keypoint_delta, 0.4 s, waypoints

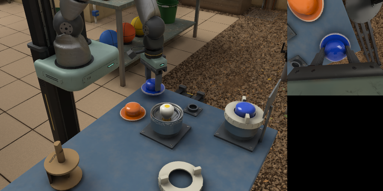R 33 554 891, 0 100 0, -51 0 86, 57. Camera 606, 0 56 83, 100 1 0

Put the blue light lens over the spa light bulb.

R512436428522499527479499473
